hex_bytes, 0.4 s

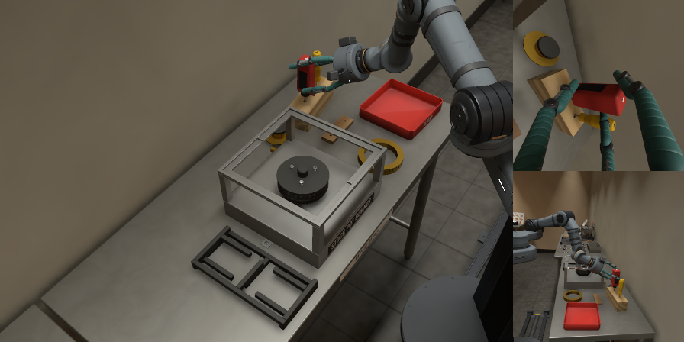R 75 909 1260, -75 48 46, -61 -76 -22, 80. Base. Camera 1087, -5 72 69, 100 7 0

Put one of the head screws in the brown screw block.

7778DE547800800800605800800800
